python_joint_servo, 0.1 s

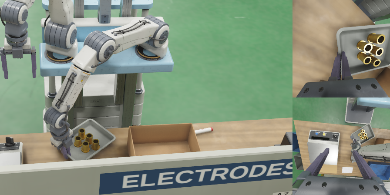R joints 27 -1 107 0 73 -27, 565 -332 407, 0 0 -100, 0 100 0, 80. L joints -50 69 72 -1 51 88, 596 -182 16, -12 16 -98, -60 77 20, 2. Torso joints 791. Camera 1873 -247 1485, -72 20 -67, 18 98 10
right.servo_j([0.478, -0.013, 1.876, 0.000, 1.279, -0.479])
right.gripper.move(0.080)
left.servo_j([-0.867, 1.200, 1.254, -0.017, 0.885, 1.539])
left.gripper.move(0.002)
torso.move(0.791)

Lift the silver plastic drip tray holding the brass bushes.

right.servo_j([0.478, -0.014, 1.877, 0.000, 1.279, -0.479])
left.servo_j([-0.864, 1.154, 1.279, -0.015, 0.909, 1.525])
left.gripper.move(0.000)
